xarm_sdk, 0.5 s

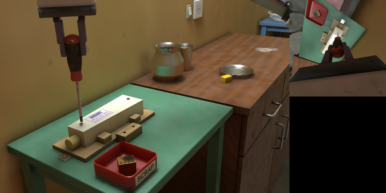R 747 324 1017, 0 0 -100, 75 66 -1, 31. Base. Camera 243 770 1179, 54 -75 -39, -82 -57 -3
arm.set_servo_cartesian([747.4, 324.0, 1016.9, -179.7, -0.1, 131.4])
arm.set_gripper_position(239)
base.move(0.0, 0.0, 0.0)

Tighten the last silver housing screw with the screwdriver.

arm.set_servo_cartesian([751.0, 328.3, 1017.3, -179.7, -0.1, 199.6])
arm.set_gripper_position(165)
